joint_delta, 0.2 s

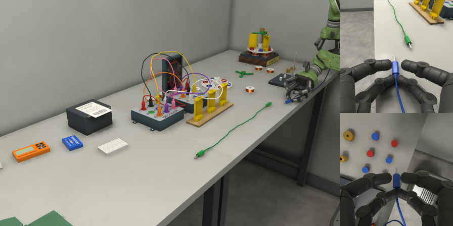R joints -5 -23 87 54 104 152 -85, 485 -214 127, 7 -19 -98, -94 -35 0, 12, tips 18 -14 131, 18 14 130, -18 6 144, -18 -5 142. L joints -33 -6 57 34 72 134 -34, 492 174 27, 18 86 -48, 98 -20 0, 12, tips 18 14 131, 18 -14 130, -18 -9 146, -18 9 146. Torso joints 672. Base. Camera 64 1481 560, 58 -69 -43, -76 -65 0

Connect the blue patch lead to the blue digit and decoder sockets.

R500500501499499501499500t500500499i500500500m500481489r500507497 L501500499501501499501501t500501499i500500500m500513493r500487493
